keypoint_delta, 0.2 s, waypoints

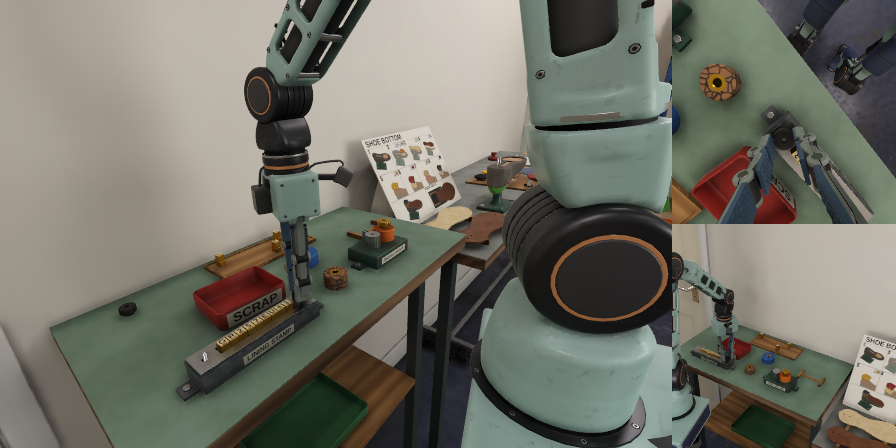R -73 280 470, 0 100 0, 40 0 -92, 26. Base. Camera 343, -2 36 93, 100 5 0

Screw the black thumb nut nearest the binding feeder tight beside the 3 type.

R500500500504500495497500505 B500500500
